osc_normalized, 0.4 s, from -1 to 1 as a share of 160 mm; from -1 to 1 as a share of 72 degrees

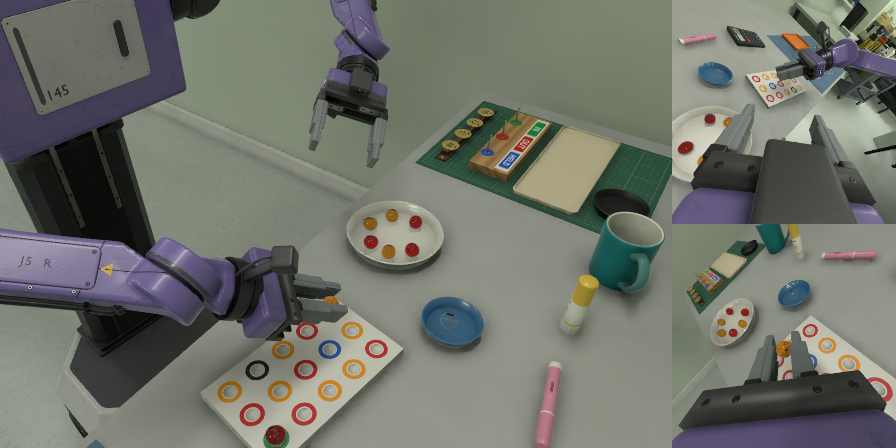R 643 -5 93, 33 77 -55, 82 -52 -24, 22. L 506 176 176, 50 -78 -38, -72 -62 32, 80. Camera 954 -339 612, -51 56 -65, 74 67 0

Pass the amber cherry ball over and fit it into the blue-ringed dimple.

[0.018, -0.031, -0.123, -0.033, -0.064, 0.018, 0.74, 0.000, 0.001, 0.000, 0.000, 0.000, 0.000, -0.71]
